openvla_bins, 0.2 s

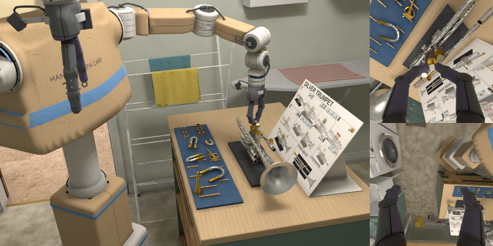R -186 -62 635, 6 89 44, -17 -43 89, 126, tips 0 -74 146, 0 74 147. L 262 -8 1337, 6 90 44, 61 -38 69, 9, tips 0 15 144, 0 -11 144. Base. Camera 784, -6 -89 -44

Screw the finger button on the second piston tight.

128 128 128 128 128 128 255 128 128 128 128 128 128 128 128 128 133 199 162 0 128 126 127 128 130 126 128 128 128
